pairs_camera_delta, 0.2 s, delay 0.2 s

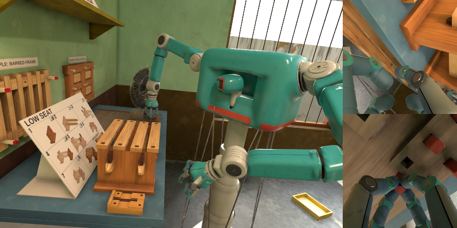R -142 18 1373, -10 95 30, 99 10 1, 6, tips 0 -10 122, 10 0 122, 0 9 122, -9 0 122. L 35 234 680, -68 46 57, -73 -47 -49, 6, tips 0 0 123, 19 0 91, 0 -19 91, -19 0 91. Base. Camera 505, 10 -95 -31

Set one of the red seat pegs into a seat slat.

R: position x=+1 y=-20 z=-7 grip=-6 thumb thumb_x=+0 thumb_y=+16 thumb_z=-10 index index_x=-23 index_y=+0 index_z=-16 middle middle_x=+0 middle_y=-24 middle_z=-17 ring ring_x=+23 ring_y=+0 ring_z=-16 | L: position x=+0 y=+0 z=+0 grip=-1 thumb thumb_x=+0 thumb_y=+0 thumb_z=+0 index index_x=-1 index_y=+0 index_z=+1 middle middle_x=+0 middle_y=-1 middle_z=+0 ring ring_x=+1 ring_y=+0 ring_z=+1 | base forward=+0 left=+0 turn_left=+0.0
